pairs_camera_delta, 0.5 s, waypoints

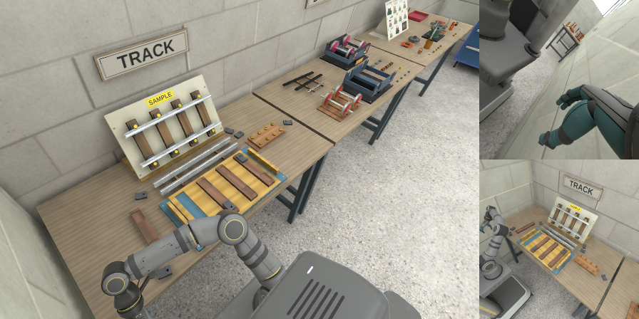R -244 482 749, -6 69 72, 60 60 -53, 58, tips 13 4 105, 18 74 105, 3 74 105. Base. Camera 969, 4 -67 -74

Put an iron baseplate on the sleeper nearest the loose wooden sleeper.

position x=-26 y=-14 z=+16 rotation rx=-1.3 ry=+24.9 rz=+27.0 grip=+1 thumb thumb_x=+0 thumb_y=+0 thumb_z=+0 index index_x=+0 index_y=+1 index_z=+0 middle middle_x=+0 middle_y=+0 middle_z=+0 | base forward=+0 left=+0 turn_left=+0.0
